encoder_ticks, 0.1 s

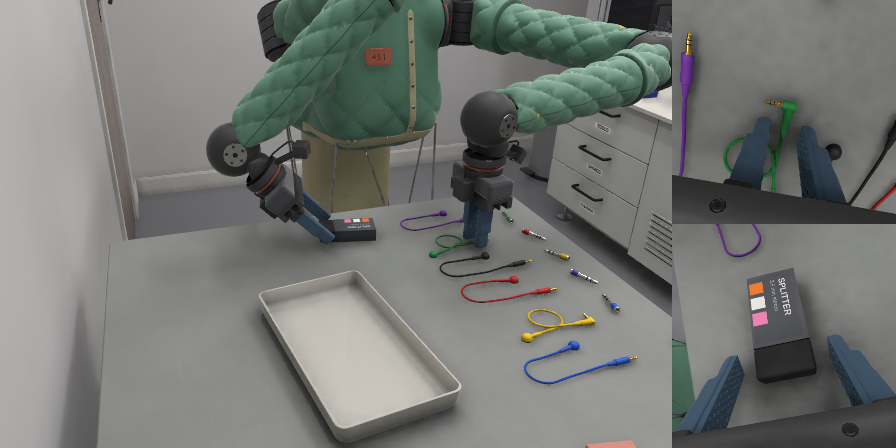R joints 121 -14 133 122 -91 -91 11, 617 -370 22, 21 68 -71, 95 -30 0, 72. L joints 89 15 -92 94 88 -88 -11, 745 -141 16, 0 -1 -100, 100 0 0, 25. Torso joints 531. Camera 1529 -729 526, -82 34 -46, 39 92 0
3426,1893,3563,3441,1011,1018,2171,72,3061,2215,1003,3114,3054,1052,1923,25,531

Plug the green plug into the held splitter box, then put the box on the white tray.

3425,1894,3563,3441,1012,1018,2171,72,3060,2215,1003,3113,3053,1052,1923,25,531
